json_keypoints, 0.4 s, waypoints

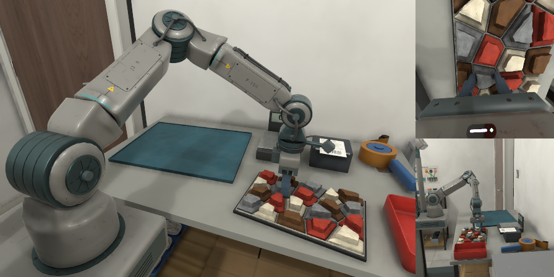R 430 -358 32, 0 0 -100, -100 -4 0, 44. Base. Camera -179 -363 455, 84 33 -43, 36 -93 -1
{"arm": {"points": [429.7, -358.1, 151.9, 461.8, -356.6, 31.9, 397.6, -359.2, 31.9]}, "base": [0.0, 0.0, 0.000]}

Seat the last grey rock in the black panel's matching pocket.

{"arm": {"points": [429.8, -357.7, 190.8, 461.9, -356.2, 70.8, 397.6, -358.9, 70.8]}, "base": [0.2, 0.0, 0.000]}
